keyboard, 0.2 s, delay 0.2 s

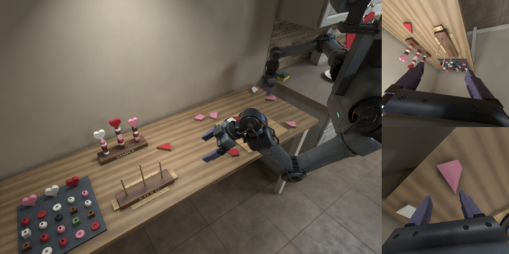R 554 842 1420, 0 100 -1, 7 -1 -100, 62. L 51 605 601, -70 71 9, -1 12 -99, 94. Base. Camera 903, -1 64 77, 100 1 0

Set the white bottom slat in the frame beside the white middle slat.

R> a19 f6 w38 q15
